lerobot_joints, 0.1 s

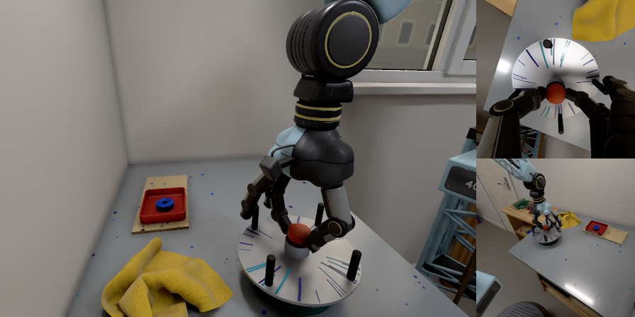R joints 12 21 -5 121 3 37 61, 577 -147 101, 0 0 -100, 18 -98 0, 29, tips 0 -28 175, 30 95 176, 0 25 177, -30 94 176. Torso joints 490. Camera 836 87 361, -47 -79 -38, -87 50 3
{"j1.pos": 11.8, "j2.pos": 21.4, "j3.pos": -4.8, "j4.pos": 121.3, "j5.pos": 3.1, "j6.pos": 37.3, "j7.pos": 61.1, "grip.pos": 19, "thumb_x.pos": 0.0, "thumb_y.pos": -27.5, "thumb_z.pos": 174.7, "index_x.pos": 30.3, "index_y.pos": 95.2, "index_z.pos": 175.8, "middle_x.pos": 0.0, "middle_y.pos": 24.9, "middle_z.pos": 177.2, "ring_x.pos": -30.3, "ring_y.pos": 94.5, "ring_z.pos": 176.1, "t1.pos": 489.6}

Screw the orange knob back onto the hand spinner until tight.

{"j1.pos": 8.2, "j2.pos": 21.4, "j3.pos": -9.0, "j4.pos": 121.4, "j5.pos": 5.5, "j6.pos": 37.4, "j7.pos": 83.7, "grip.pos": 10, "thumb_x.pos": 0.0, "thumb_y.pos": 8.4, "thumb_z.pos": 157.7, "index_x.pos": 30.3, "index_y.pos": 94.4, "index_z.pos": 176.2, "middle_x.pos": 0.0, "middle_y.pos": -27.8, "middle_z.pos": 144.5, "ring_x.pos": -30.3, "ring_y.pos": 94.3, "ring_z.pos": 176.1, "t1.pos": 491.0}
